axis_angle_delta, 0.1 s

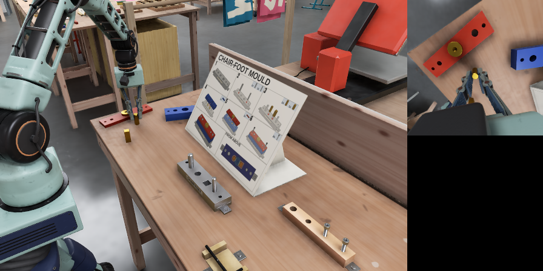R 410 390 926, 0 0 -100, 97 -25 0, 16. Base. Camera 83 -696 1506, 42 74 -53, 86 -52 -4

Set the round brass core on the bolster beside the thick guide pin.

position: 0.0 -0.1 0.5; gripper: 0.0
base: 0.0 0.0 0.0
